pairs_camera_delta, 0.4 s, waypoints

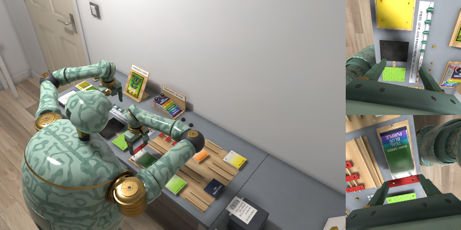R -162 154 1344, 1 74 67, -66 51 -56, 80. L -313 -62 1467, 0 74 67, 77 -43 47, 88. Base. Camera 1096, 0 -74 -67

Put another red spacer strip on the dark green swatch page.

R: position x=-7 y=-1 z=+8 rotation rx=-0.4 ry=-0.6 rz=-0.1 grip=-5 | L: position x=+0 y=+0 z=+0 rotation rx=-0.2 ry=+0.2 rz=-0.2 | base forward=+0 left=+0 turn_left=-0.1
